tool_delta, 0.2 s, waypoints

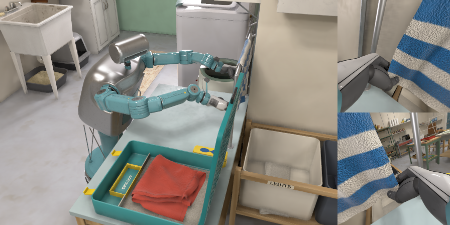R 290 935 1369, 76 50 42, 49 0 -87, 4, tips 16 39 123, 21 56 124, 4 59 124. L 371 929 1600, 40 50 -77, -89 0 -46, 0, tips 17 -44 120, 20 -56 123, 5 -56 122. Base. Camera 1893, -2 57 82, 100 4 0

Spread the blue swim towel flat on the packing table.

R499502499500500500502t499498502i500500502m500498501 L500499500t503478489i499518493m500506498 B500500500
